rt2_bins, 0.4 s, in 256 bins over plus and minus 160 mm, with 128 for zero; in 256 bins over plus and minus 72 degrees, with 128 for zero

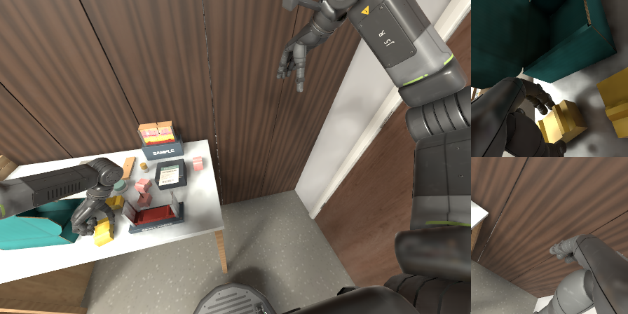R 524 -293 1283, 0 0 -100, 100 0 0, 96, tips 15 -12 123, 21 106 124, 4 106 125, -13 107 122, -28 104 102. L 427 383 876, -25 -7 -97, 30 -95 0, 46, tips 15 -17 124, 23 -77 125, 6 -78 125, -9 -41 66, -21 -39 60. Base. Camera 80 -19 1435, 71 -18 -68, -24 -97 0

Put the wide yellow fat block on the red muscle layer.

0 128 128 128 128 128 128 0 128 128 128 128 128 128 128 128 128 128 128 128 128 128 128 128 127 123 128 128 128 189 129 113 124 127 133 126 128 134 126 128 128 126 128 127 126 128 128 128
